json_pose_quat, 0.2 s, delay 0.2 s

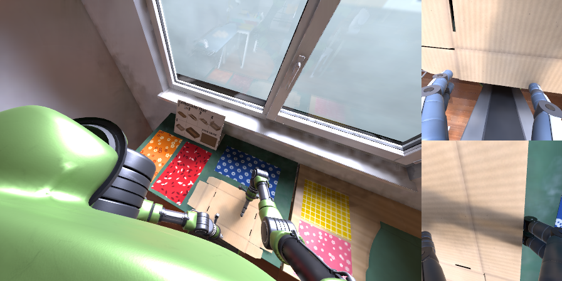R 379 -89 8, -16 0 -99, 99 -1 -16, 118, tips 0 -104 126, 12 31 130, -12 31 131. L 123 50 23, 1 11 -99, -1 -99 -11, 126, tips 0 75 146, 12 -74 146, -12 -74 147. Base. Camera 95 34 1010, 50 25 -83, 45 -89 0
{"right": {"position": [0.379, -0.089, 0.008], "rotation": [0.056, -0.708, -0.702, 0.056], "gripper": 0.118, "thumb": [0.000, -0.104, 0.126], "index": [0.012, 0.031, 0.130], "middle": [-0.012, 0.031, 0.131]}, "left": {"position": [0.123, 0.050, 0.023], "rotation": [0.055, -0.998, 0.004, -0.004], "gripper": 0.126, "thumb": [0.000, 0.075, 0.146], "index": [0.012, -0.074, 0.146], "middle": [-0.012, -0.074, 0.147]}, "base": [0.000, 0.000, 0.000]}

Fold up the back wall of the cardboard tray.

{"left": {"position": [0.126, 0.051, 0.032], "rotation": [0.069, -0.998, 0.003, -0.003], "thumb": [0.000, 0.075, 0.145], "index": [0.012, -0.074, 0.147]}}
